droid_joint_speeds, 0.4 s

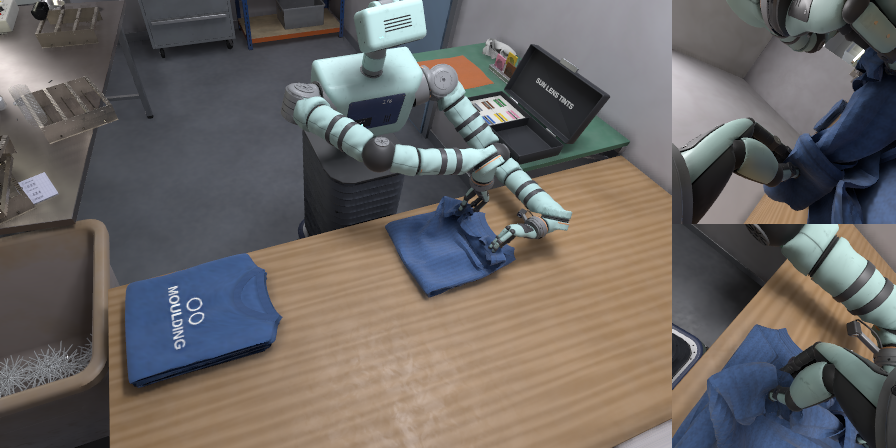R joints 106 1 -75 55 119 -95 28, 460 172 76, -12 -47 -87, 20 85 -49, 1, tips 12 30 104, 18 45 104, 3 43 106. L joints 56 34 -10 51 151 -99 -55, 618 173 76, 8 -74 -67, -7 67 -74, 3, tips 12 -29 105, 18 -44 106, 4 -45 105. Torso joints 175. Base. Camera 1125 -523 985, -61 25 -75, 35 94 3

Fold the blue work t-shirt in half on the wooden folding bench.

[-0.02, -0.19, -0.03, -0.30, -0.01, -0.03, -0.15, 1.00, 0.000, 0.000, 0.000, 0.000, 0.000, 0.000, 0.000, 0.000, 0.000, 0.01, -0.14, 0.24, -0.33, 0.06, -0.29, -0.09, 1.00, 0.000, 0.000, 0.000, 0.000, 0.000, 0.000, 0.000, 0.000, 0.000, 0.000, 0.000, 0.000, 0.000]
